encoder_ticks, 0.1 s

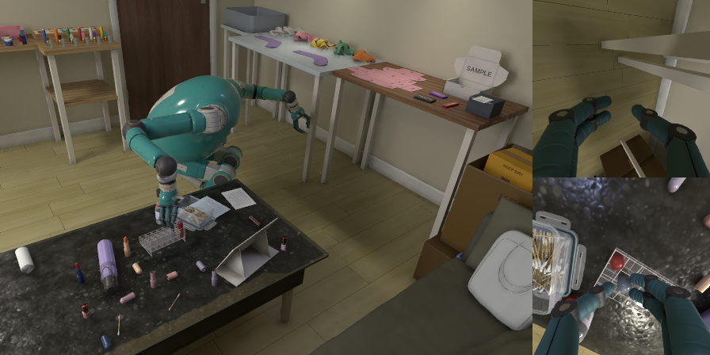R joints -38 40 77 103 91 -87 56, 100 -676 500, 2 -2 -100, -13 -99 2, 20, tips 0 -18 145, 12 20 147, -12 18 146. L joints 37 76 13 127 -132 87 77, 560 414 461, 46 19 -87, 67 56 48, 27, tips 0 23 145, 12 -21 146, -12 -21 146. Torso joints 43. Base. Camera 549 -1840 1438, -8 85 -51, 99 13 6
1612,2504,2922,3223,3087,1063,2688,20,0,-18,145,12,20,147,-12,18,146,2464,2914,2198,3489,551,3042,2921,27,0,23,145,12,-21,146,-12,-21,146,43,0,0,2048

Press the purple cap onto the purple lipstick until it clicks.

1592,2510,2954,3223,3111,1044,2685,28,0,-23,145,12,22,147,-12,23,146,2464,2914,2198,3489,551,3042,2921,28,0,24,145,12,-22,146,-12,-22,146,43,0,0,2048
